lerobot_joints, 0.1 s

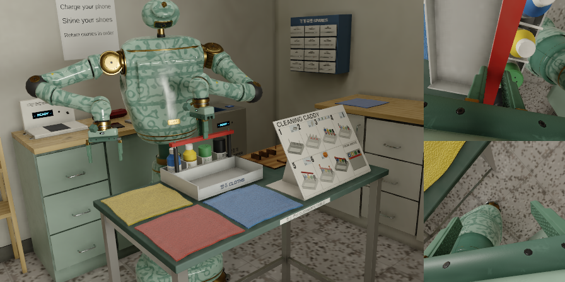R joints 13 81 -45 140 72 -87 103, 273 -333 114, 16 -4 -99, -29 -96 0, 110. L joints 62 19 -69 108 114 -136 55, 388 51 185, 1 0 -100, -97 -26 -1, 23. Torso joints 414. Base. Camera 1879 -486 610, -90 35 -27, 37 93 -5
{"right_j1.pos": 12.6, "right_j2.pos": 80.5, "right_j3.pos": -44.6, "right_j4.pos": 139.8, "right_j5.pos": 71.5, "right_j6.pos": -87.0, "right_j7.pos": 103.4, "right_grip.pos": 100, "left_j1.pos": 61.9, "left_j2.pos": 19.4, "left_j3.pos": -68.9, "left_j4.pos": 108.2, "left_j5.pos": 113.7, "left_j6.pos": -136.0, "left_j7.pos": 55.2, "left_grip.pos": 21, "t1.pos": 414.0, "forward.pos": 0.0, "left.pos": 0.0, "turn_left.pos": 0.0}

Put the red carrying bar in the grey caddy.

{"right_j1.pos": 12.7, "right_j2.pos": 80.6, "right_j3.pos": -44.6, "right_j4.pos": 139.9, "right_j5.pos": 71.6, "right_j6.pos": -87.1, "right_j7.pos": 103.5, "right_grip.pos": 100, "left_j1.pos": 60.6, "left_j2.pos": 19.1, "left_j3.pos": -68.0, "left_j4.pos": 108.1, "left_j5.pos": 113.3, "left_j6.pos": -137.1, "left_j7.pos": 55.2, "left_grip.pos": 0, "t1.pos": 413.5, "forward.pos": 0.0, "left.pos": 0.1, "turn_left.pos": 0.0}
